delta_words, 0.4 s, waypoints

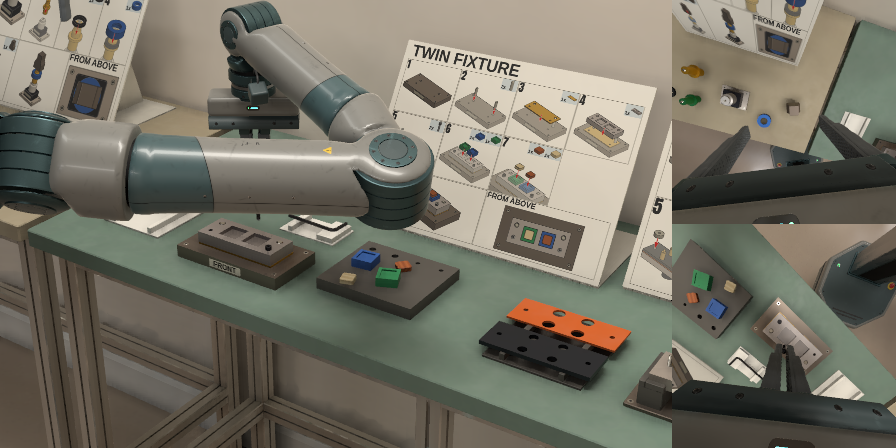R -121 713 1514, 0 100 0, -100 0 -1, 8. L -536 534 1892, 0 100 0, 98 0 -17, 128. Camera 817, 0 45 89, 100 1 0

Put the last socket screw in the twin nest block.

R left 75 down 15 away 20 ccw 27 close 8 L right 0 tipaway 0
